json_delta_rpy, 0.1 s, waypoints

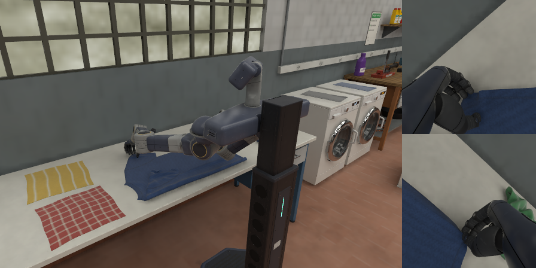R 612 -265 827, 2 0 -100, 100 0 2, 0, tips 17 48 121, 21 59 126, 4 54 125, -12 49 122, -28 51 109. L 746 230 820, 5 0 -100, -100 0 -5, 36, tips 15 -22 124, 21 -72 125, 4 -72 125, -13 -73 122, -28 -75 109. Base. Camera -694 850 1611, 72 -57 -40, -62 -78 0

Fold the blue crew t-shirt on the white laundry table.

{"right": {"position": {"x": 0.1, "y": -0.5, "z": -1.1}, "rotation": {"roll": 0.3, "pitch": -0.3, "yaw": 0.0}, "thumb": {"thumb_x": 1.7, "thumb_y": 23.4, "thumb_z": -13.3}, "index": {"index_x": -1.3, "index_y": -22.2, "index_z": -9.5}, "middle": {"middle_x": -0.2, "middle_y": -7.9, "middle_z": -4.6}, "ring": {"ring_x": 0.0, "ring_y": -0.1, "ring_z": 0.0}, "little": {"little_x": 0.1, "little_y": 0.0, "little_z": 0.0}}, "left": {"position": {"x": -0.8, "y": -1.4, "z": -5.9}, "thumb": {"thumb_x": 0.2, "thumb_y": -0.2, "thumb_z": 0.0}, "index": {"index_x": 0.0, "index_y": 0.4, "index_z": 0.0}, "middle": {"middle_x": 0.0, "middle_y": 0.4, "middle_z": -0.1}, "ring": {"ring_x": 0.0, "ring_y": -0.1, "ring_z": 0.0}, "little": {"little_x": 0.0, "little_y": -0.2, "little_z": 0.0}}, "base": {"forward": 0.7, "left": 0.1, "turn_left": 0.0}}
